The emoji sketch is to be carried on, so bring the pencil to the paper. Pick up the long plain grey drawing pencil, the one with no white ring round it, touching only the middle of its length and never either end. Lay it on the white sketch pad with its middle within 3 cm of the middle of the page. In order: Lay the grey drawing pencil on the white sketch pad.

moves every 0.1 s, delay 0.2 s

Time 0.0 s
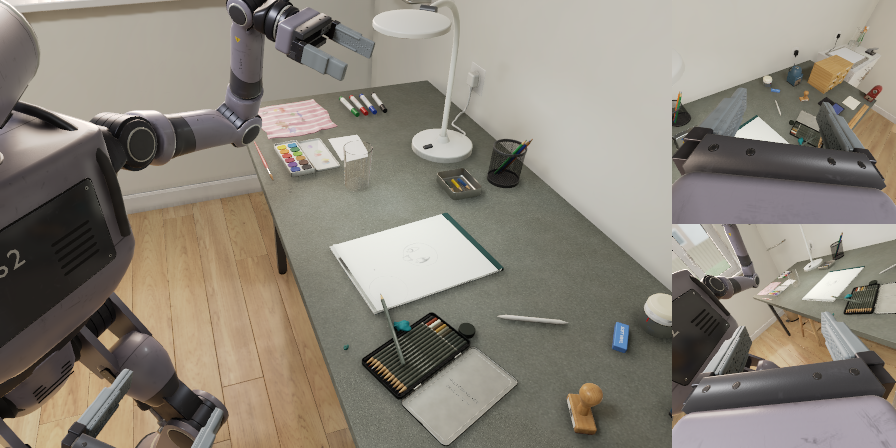C537 R455622334522513597592529475094e379650284 L506579463585528456454502411094e443629509

hold
L502505496501502501500
L504514490502505502460
L507526485504509503460
L509538481506512504460
L510545479506513505500
L509547479506513505460
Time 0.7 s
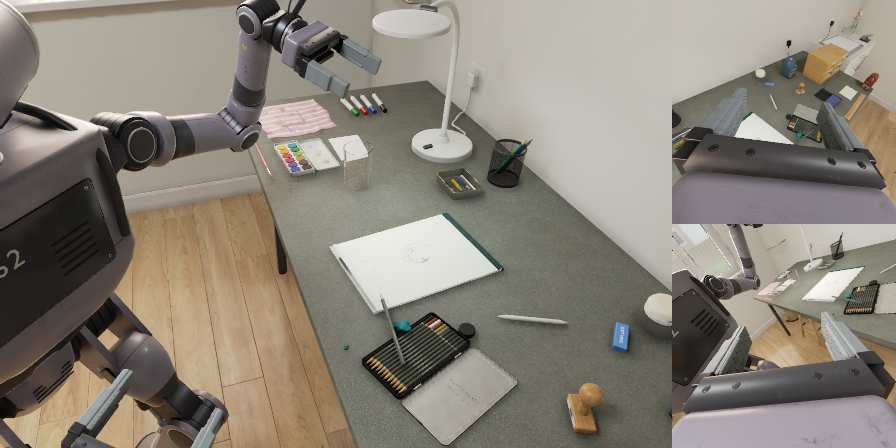C537 R455622334522513597592529475094e379650284 L509589457578535448443505418093e442634508

L508548481506513505474
L508548483506513505500
L508549483506513505500
L507548483506513504500
L506549483506513505500
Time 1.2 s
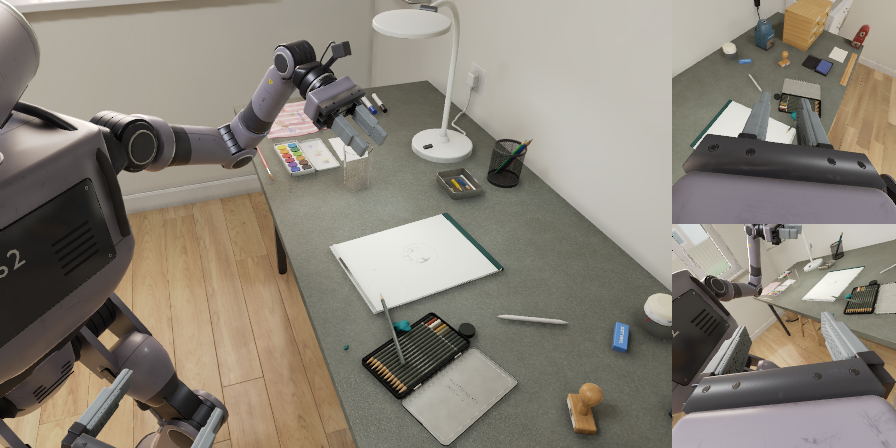C537 R455622334522513597592529475094e379650284 L514615446560548435424507435036e439642505

L507549484507513505500
L507549484507513505500
L506547484506513504500
L505548483506513505500
L506547482506512505500
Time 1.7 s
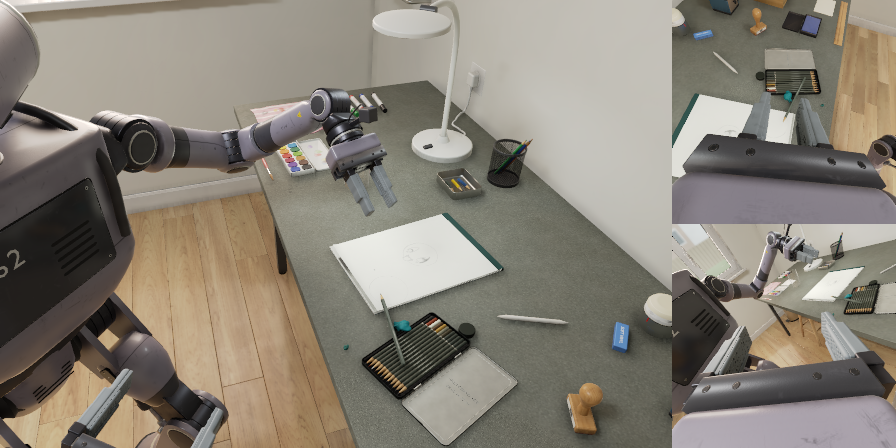C537 R455622334522513597592529475094e379650284 L517642437537560429410506457036e440644504

L505545482506512504500e515505485
L504541482505511504500
L503533483505510504500
L502523486504507503500
L501512491502504501500
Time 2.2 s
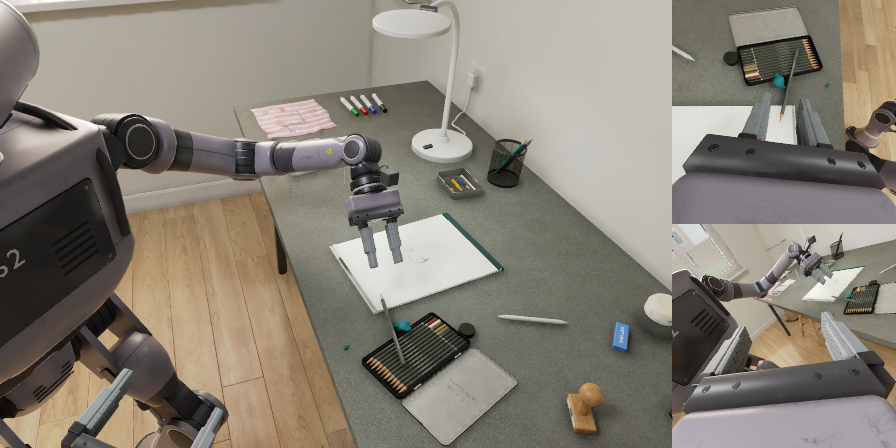C537 R455622334522513597592529474094e379650284 L520664427516569430402501478036e448646496

L500505497501502500500
hold
hold
L500500499
L500504495
L500510490
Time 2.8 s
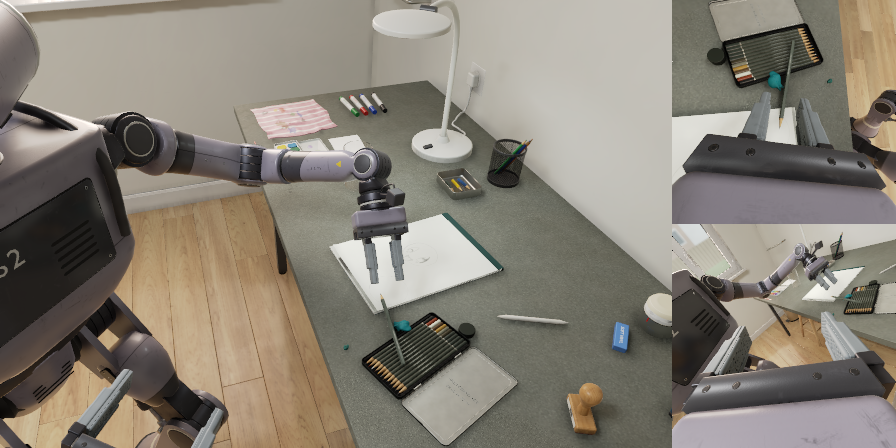C537 R455622334522513597592529475094e379650284 L520667425512571431402500483036e450646494

L501515485500501500500
L502517483
L502517483500501500500
L501516485
L501513488
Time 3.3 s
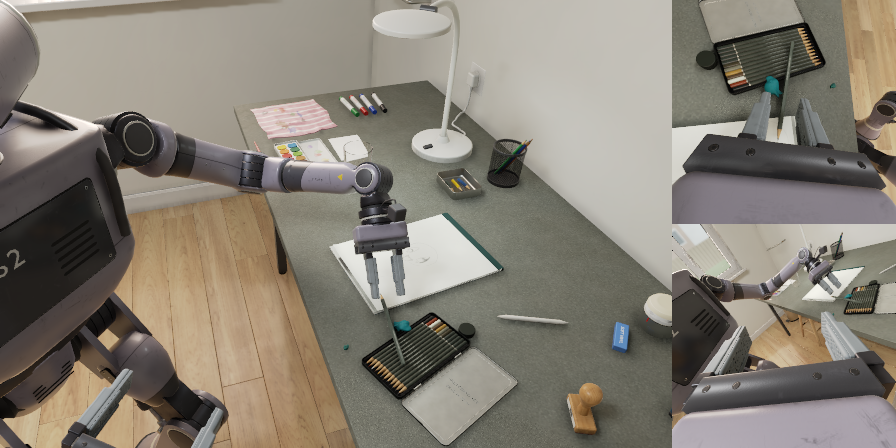C537 R455622334522513597592529475094e379650284 L520674418512571431401500484036e452650488

L501510491
L501506494
L501504497
hold
L500501499
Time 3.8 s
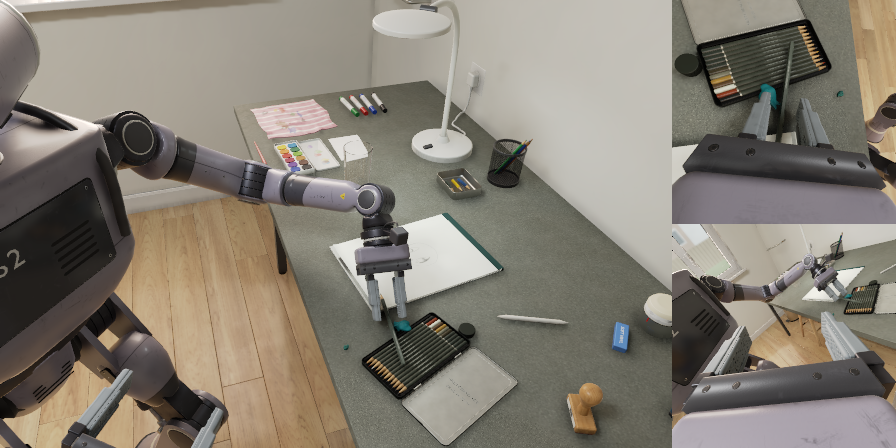C537 R455622334522513597592529475094e379650284 L521679413511571430401500484036e452652485

L500500499500500500464
hold
hold
hold
hold
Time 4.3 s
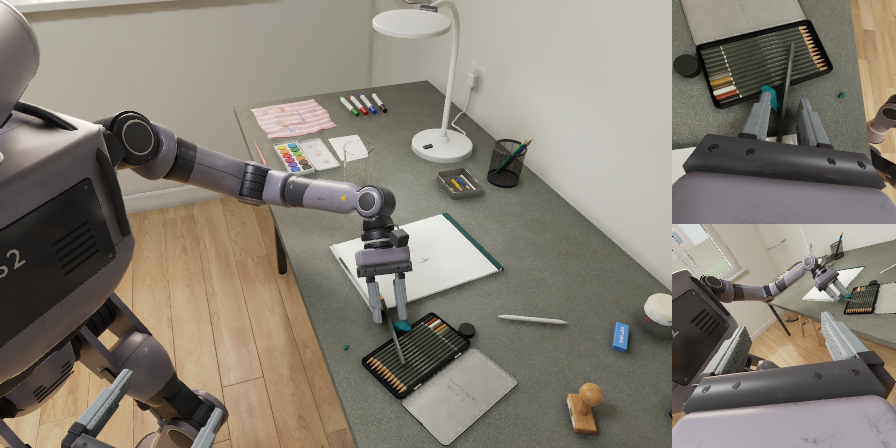C537 R455622334522513597592529475094e379650284 L521680412511571430401500484036e452652485

hold
hold
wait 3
L500494502
L501487505500499500500
L503480512500493500500
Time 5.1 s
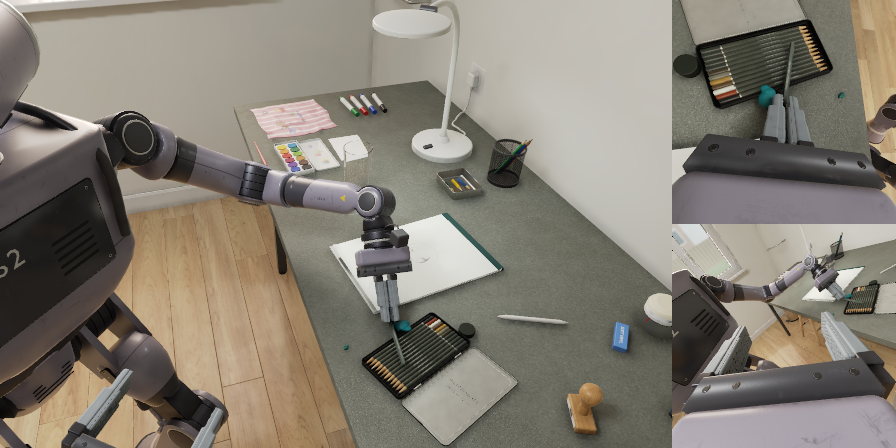C537 R455622334522513597592529475094e379650284 L521679413511571430401500484006e452652485

L506476521501487501500e494492516
L510477533501484501500
L513481542500484500500
L514488546500484500500
L515493548500483500500
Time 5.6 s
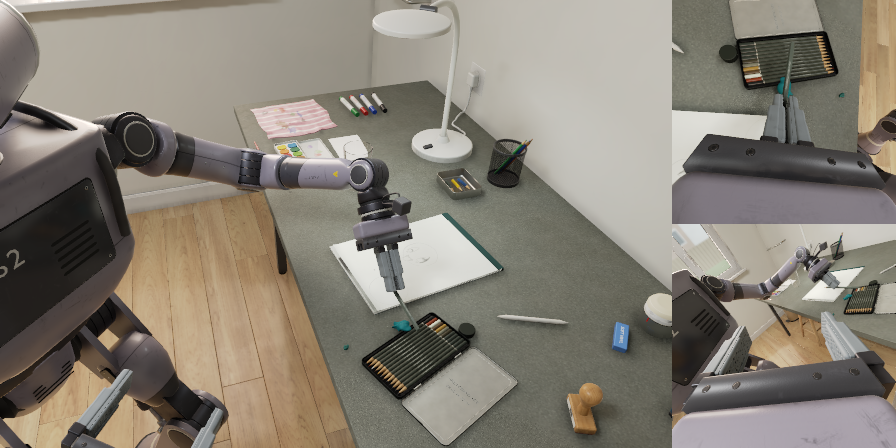C537 R455622334522513597592529475094e379650284 L525668427526572435407500463006e449647495

L515500549501483500500e486494516
L515505549501484500500e486498512
L514510544501485500500
L512513537501486500500
L508514527501488500500
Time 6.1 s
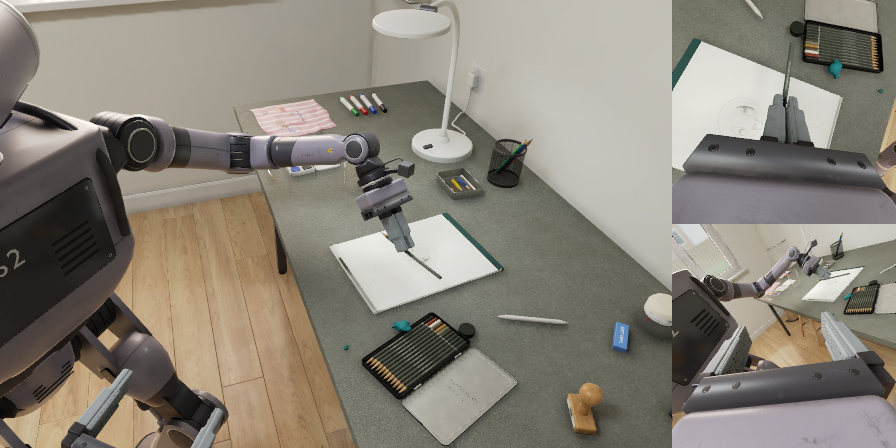C537 R455622334522513597592529475094e379650284 L532669452544572446423500437006e441644503

L505512517500491500500
L503507508500495500500
hold
hold
hold
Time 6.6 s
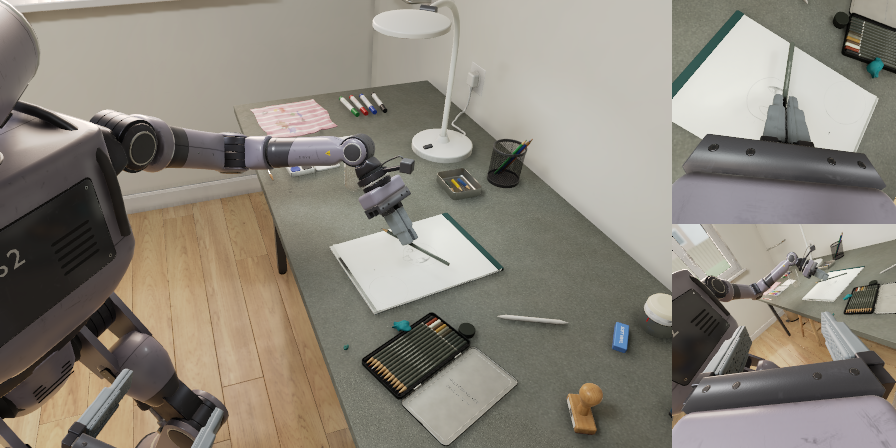C537 R455622334522513597592529475094e379650284 L535673461550573453432500427006e438645504

L500500500
L500501500
L501507501
L503512502
L503514502
L502512501
L500509500
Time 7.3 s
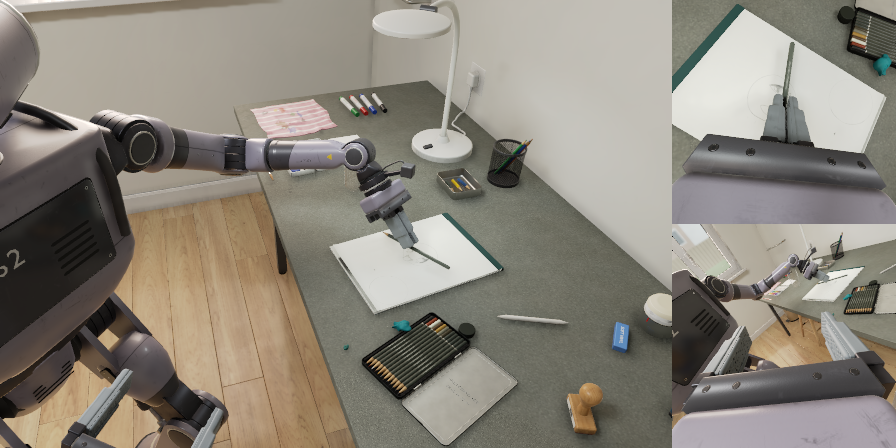C537 R455622334522513597592529475094e379650284 L536678461550573453432500427006e438646503

L500506500
hold
hold
L500501500500500500517
hold
hold
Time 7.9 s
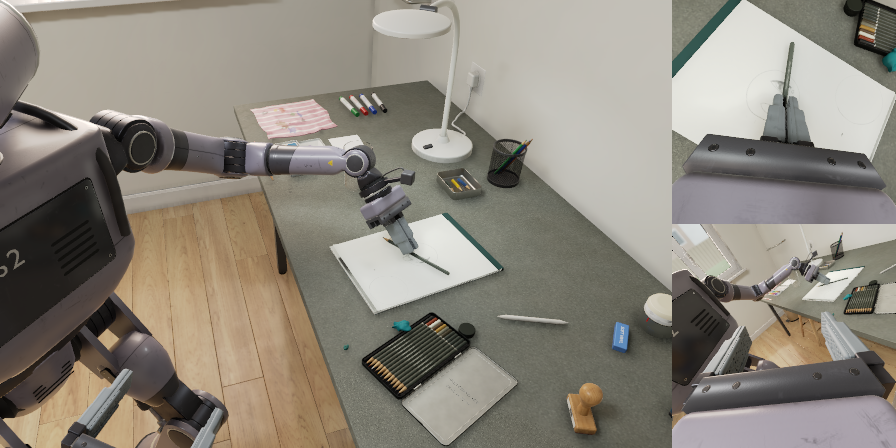C537 R455622334522513597592529475094e379650284 L536680461550573453432500427006e438647502

hold
L499499500
L498491502
L495480505500500500540
L490468509500500500540e495489511
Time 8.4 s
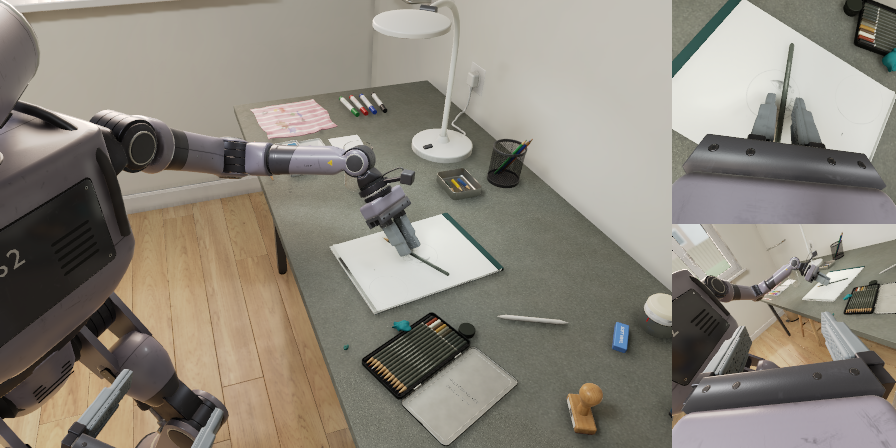C537 R455622334522513597592529475094e379650284 L535679462550573453432500427023e438646503

L485460513500500500540e491489512
L481456518500500500531e488491512
L478459520
L480467518
L485476514
